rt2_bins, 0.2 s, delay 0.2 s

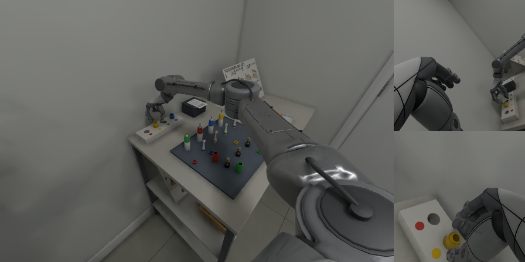R 843 -239 85, 1 4 -100, 72 70 4, 35, tips 14 25 134, 26 75 136, 6 76 135, -11 46 63. L 562 226 369, 42 -51 -75, -44 61 -66, 104, tips 9 10 133, 25 -112 135, 6 -113 135, -11 -113 131. Base. Head -32 37. Camera 131 -45 549, 67 -42 -61, -53 -85 0

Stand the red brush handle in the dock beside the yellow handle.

0 94 114 138 128 126 134 157 128 128 128 128 128 128 128 128 128 128 127 129 128 128 128 128 128 128 0 128 128 128 128 128 128 128 128 128 128 128 128 128 128 128 128 128
